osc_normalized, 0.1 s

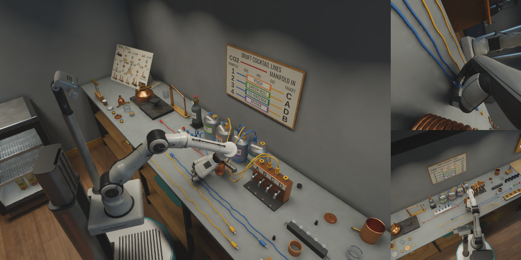R 550 88 803, -20 48 -85, -92 -38 0, 4, tips 24 48 155, 25 85 156, 9 62 105, -14 57 94, -30 55 85. Base. Camera 358 -1015 2029, 13 78 -61, 98 -21 -6

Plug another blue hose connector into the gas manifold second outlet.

[0.000, 0.000, 0.000, 0.000, 0.000, 0.000, 1.00, 0.005, 0.049, -0.030, 0.007, -0.047, -0.030, 0.000, -0.003, -0.009, 0.000, -0.002, -0.008, 0.003, 0.000, -0.008, 0.000, 0.000, 0.000]
